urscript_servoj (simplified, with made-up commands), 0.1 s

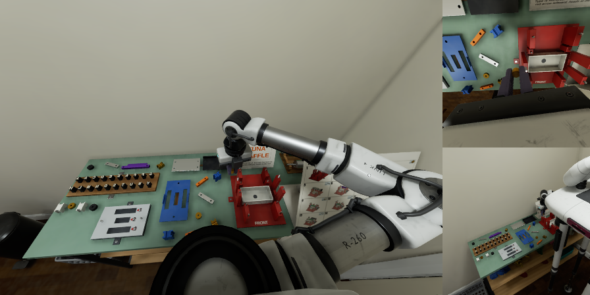R joints 82 99 -84 135 -79 87 44, 569 -75 175, 1 0 -100, 16 -99 0, 14. Torso joints 662. Base. Camera 249 -6 653, 68 -5 -73, -8 -100 0
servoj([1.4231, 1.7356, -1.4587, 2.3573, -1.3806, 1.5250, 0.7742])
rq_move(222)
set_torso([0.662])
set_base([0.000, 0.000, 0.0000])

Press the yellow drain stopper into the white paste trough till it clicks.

servoj([1.5980, 1.7167, -1.4720, 2.3684, -1.4029, 1.5272, 0.7049])
rq_move(255)
set_base([0.000, 0.000, 0.0001])
